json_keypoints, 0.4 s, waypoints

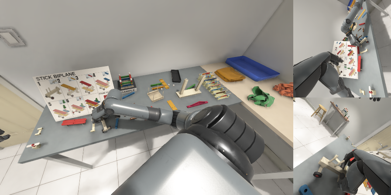R 525 -20 48, 17 2 -99, 32 94 7, 3, tips 17 31 107, 25 58 109, 6 45 64, -13 42 57. L 479 301 285, 54 6 -84, -31 94 -13, 96, tips 17 13 122, 29 -106 123, 6 -107 125, -18 -107 121. Base. Camera 111 -49 610, 52 -41 -75, -62 -78 0
{"right": {"points": [504.6, -22.1, 166.7, 520.8, -30.9, 47.6, 528.4, -8.8, 49.3], "thumb": [16.6, 31.4, 107.0], "index": [24.9, 57.6, 108.9], "middle": [5.6, 45.0, 63.9], "ring": [-13.5, 42.0, 56.9]}, "left": {"points": [414.3, 294.5, 385.3, 461.4, 355.9, 276.8, 497.0, 246.6, 292.3], "thumb": [16.9, 12.7, 122.0], "index": [29.1, -106.0, 123.5], "middle": [5.6, -106.9, 124.6], "ring": [-18.0, -107.0, 121.0]}, "base": [0.0, 0.0, 0.000]}

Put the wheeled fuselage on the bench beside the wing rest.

{"right": {"points": [505.7, -24.1, 153.5, 520.7, -29.5, 34.1, 527.4, -10.7, 35.8], "thumb": [18.9, 41.4, 102.7], "index": [24.0, 48.2, 104.0], "middle": [5.6, 45.0, 63.8], "ring": [-13.3, 41.6, 57.1]}, "left": {"points": [414.4, 294.4, 385.3, 461.5, 355.8, 276.8, 497.0, 246.5, 292.3], "thumb": [16.8, 12.6, 122.0]}}
